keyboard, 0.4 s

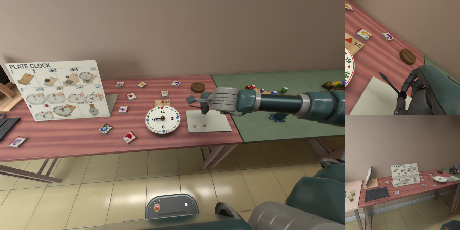R 149 439 384, -1 100 10, 4 -10 99, 4, tips 18 33 106, 19 59 108, 7 45 63, -10 42 56, -22 41 51. Base. Head -5 52. Camera 541, 0 79 62, 100 0 0

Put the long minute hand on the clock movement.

> a65 r14 s5 i6 e22 j6 x4
